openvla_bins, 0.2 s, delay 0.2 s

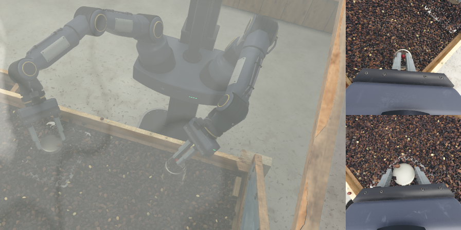R -372 79 1193, 30 94 18, -84 35 -42, 63. L 19 131 1181, -67 67 31, -48 -72 51, 12. Camera 1113, 12 -63 -77

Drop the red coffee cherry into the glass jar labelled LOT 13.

128 128 128 128 128 128 118 127 129 130 128 128 128 24
